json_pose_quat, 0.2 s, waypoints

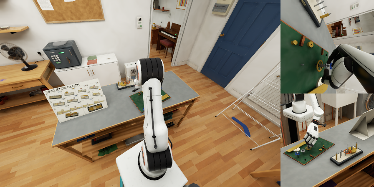R 571 -389 69, -34 -52 -79, 83 -55 0, 9, tips 24 44 154, 25 89 157, 8 61 105, -14 57 93, -30 56 84. Camera 11 113 783, 60 -36 -72, -52 -86 0
{"arm": {"position": [0.571, -0.389, 0.069], "rotation": [0.156, 0.833, 0.447, -0.286], "gripper": 0.009, "thumb": [0.024, 0.044, 0.154], "index": [0.025, 0.089, 0.157], "middle": [0.008, 0.061, 0.105], "ring": [-0.014, 0.057, 0.093], "little": [-0.030, 0.056, 0.084]}}

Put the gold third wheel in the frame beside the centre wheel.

{"arm": {"position": [0.572, -0.388, 0.049], "rotation": [0.152, 0.832, 0.449, -0.288], "thumb": [0.024, 0.045, 0.154], "index": [0.025, 0.088, 0.157], "middle": [0.009, 0.061, 0.105], "ring": [-0.014, 0.058, 0.093]}}
